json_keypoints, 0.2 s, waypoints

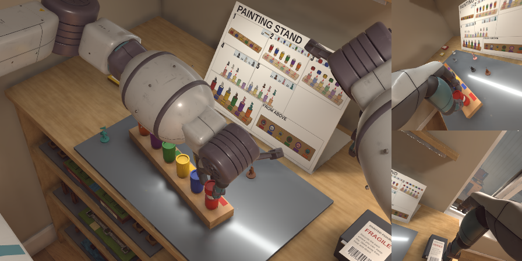R 705 -207 400, 12 1 -99, 99 -10 12, 119, tips 21 -14 152, 30 130 154, 6 130 155. L 556 60 120, 0 0 -100, -34 -94 0, 24, tips 22 -35 153, 34 -78 155, 9 -80 155. Camera 55 -473 997, 46 55 -70, 76 -64 0
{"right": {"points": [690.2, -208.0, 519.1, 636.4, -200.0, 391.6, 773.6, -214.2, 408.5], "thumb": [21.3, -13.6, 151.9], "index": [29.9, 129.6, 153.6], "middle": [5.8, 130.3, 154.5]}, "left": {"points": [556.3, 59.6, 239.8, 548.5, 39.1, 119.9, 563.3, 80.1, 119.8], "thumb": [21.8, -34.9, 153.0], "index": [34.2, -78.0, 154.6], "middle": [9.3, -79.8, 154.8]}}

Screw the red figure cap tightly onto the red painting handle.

{"right": {"points": [690.3, -208.0, 519.2, 636.4, -199.9, 391.7, 773.7, -214.2, 408.6], "thumb": [21.2, -13.5, 151.9], "index": [30.0, 129.5, 153.6], "middle": [5.7, 130.2, 154.5]}, "left": {"points": [556.9, 60.5, 232.8, 551.8, 47.3, 112.9, 561.3, 73.6, 112.8], "thumb": [25.6, -62.8, 144.0], "index": [32.0, -65.2, 150.5], "middle": [8.3, -64.8, 148.8]}}
